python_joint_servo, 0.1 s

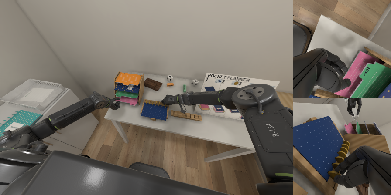R joints 86 17 -139 68 -155 -18 -139, 580 -42 851, 32 10 -94, 1 99 11, 8, tips 12 28 105, 19 47 107, 6 50 106, -8 36 47, -18 35 43. L joints 10 60 -31 109 47 -52 -165, 508 305 896, 88 -32 -35, 33 -12 94, 14, tips 13 -26 104, 20 -53 105, 5 -53 105, -9 -34 55, -18 -33 50. Torso joints 802. Base. Camera 128 17 1466, 61 13 -78, 20 -98 0
right.servo_j([1.502, 0.294, -2.429, 1.189, -2.699, -0.309, -2.430])
right.gripper.move(0.008)
right.move_thumb(0.012, 0.028, 0.105)
right.move_index(0.019, 0.047, 0.107)
right.move_middle(0.006, 0.050, 0.106)
right.move_ring(-0.008, 0.036, 0.047)
right.move_little(-0.018, 0.035, 0.043)
left.servo_j([0.168, 1.047, -0.542, 1.902, 0.825, -0.899, -2.882])
left.gripper.move(0.014)
left.move_thumb(0.013, -0.026, 0.104)
left.move_index(0.020, -0.053, 0.105)
left.move_middle(0.005, -0.053, 0.105)
left.move_ring(-0.009, -0.034, 0.055)
left.move_little(-0.018, -0.033, 0.050)
torso.move(0.802)
base.move(0.000, 0.000, 0.000)

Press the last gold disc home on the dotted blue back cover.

right.servo_j([1.590, 0.385, -2.432, 1.328, -2.704, -0.294, -2.441])
right.gripper.move(0.011)
right.move_thumb(0.012, 0.029, 0.104)
right.move_index(0.019, 0.053, 0.106)
right.move_ring(-0.008, 0.036, 0.046)
right.move_little(-0.018, 0.035, 0.044)
left.servo_j([0.263, 1.001, -0.616, 1.832, 0.823, -0.904, -2.894])
left.move_thumb(0.013, -0.026, 0.105)
left.move_index(0.020, -0.052, 0.106)
